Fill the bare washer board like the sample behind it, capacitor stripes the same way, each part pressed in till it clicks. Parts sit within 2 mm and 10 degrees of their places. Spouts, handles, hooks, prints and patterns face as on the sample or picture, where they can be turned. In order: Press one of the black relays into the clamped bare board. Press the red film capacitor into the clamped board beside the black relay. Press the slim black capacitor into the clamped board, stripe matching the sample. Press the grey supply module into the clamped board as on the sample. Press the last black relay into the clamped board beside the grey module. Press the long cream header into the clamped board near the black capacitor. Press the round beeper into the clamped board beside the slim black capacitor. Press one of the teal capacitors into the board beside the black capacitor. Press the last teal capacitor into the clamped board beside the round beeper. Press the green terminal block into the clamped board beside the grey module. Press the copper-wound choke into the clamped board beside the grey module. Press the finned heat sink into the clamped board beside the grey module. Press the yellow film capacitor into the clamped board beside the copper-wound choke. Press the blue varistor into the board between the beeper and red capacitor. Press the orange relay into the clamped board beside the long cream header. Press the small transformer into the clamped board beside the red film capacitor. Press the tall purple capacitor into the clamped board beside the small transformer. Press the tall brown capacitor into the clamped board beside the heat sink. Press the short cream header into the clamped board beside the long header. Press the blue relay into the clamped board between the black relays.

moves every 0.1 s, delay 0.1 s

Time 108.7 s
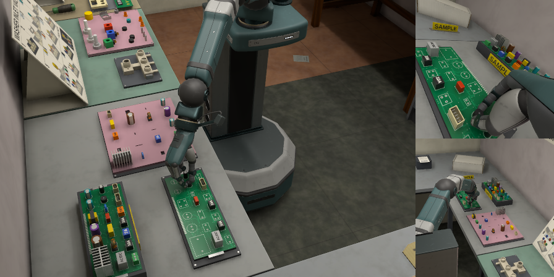C542 R485722449523595479433499425004t516533625i516558625m507545562e516640560

hold
hold
hold
R501506500t502521492i503482493m500500501
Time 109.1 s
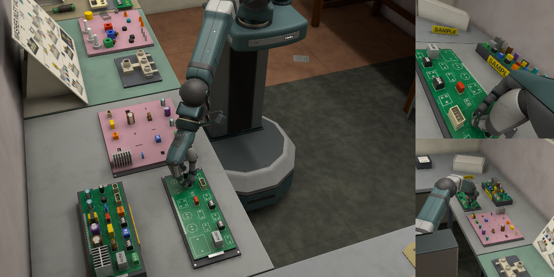C542 R485722449522595476433497426004t516533625i516559625m507545562e517638561

R501510500t503530487i505472487
R501514500t503531486i505471486
R500518500i506471486
R501519500t502529487i505470485
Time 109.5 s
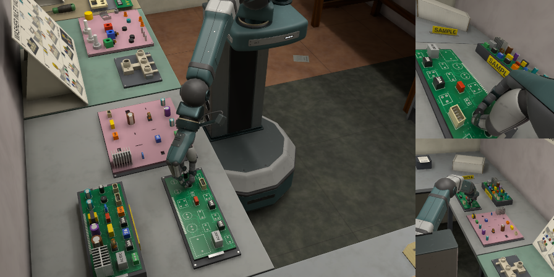C542 R485723449522594475433496426002t517535624i516559626m507545563e517639561

R501518499
R500511498
R500505498
R500502498
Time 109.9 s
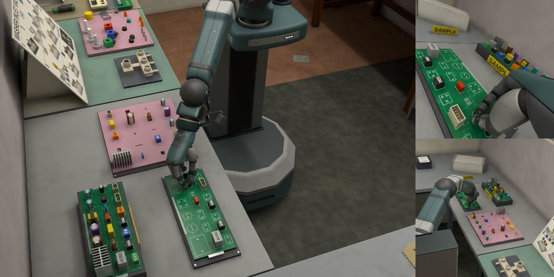C542 R485723449522595476433497426002t516535624i516559626m507545563e517639561

R500501498
hold
R500501499
hold
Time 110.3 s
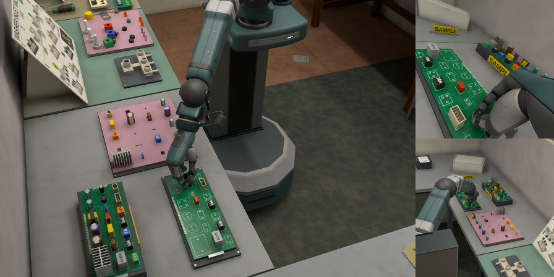C542 R485723449522595476433497425002t516535624i516559626m507545563e517638561

hold
Rt502515495i503484494
Rt500501500i500499500
Rt500498500i499502500
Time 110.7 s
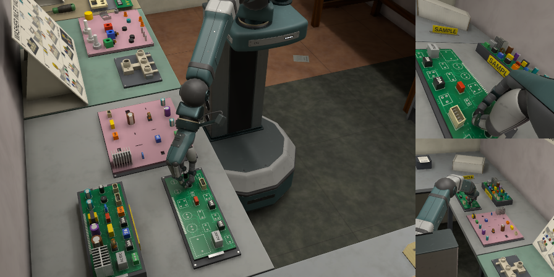C542 R485722449522595476433497425003t516534624i517559626m507545563e517638561

Rt500497500i499504500
Rt500496500i499505500m500500502
Rt500495500m500497504
Rm500499504
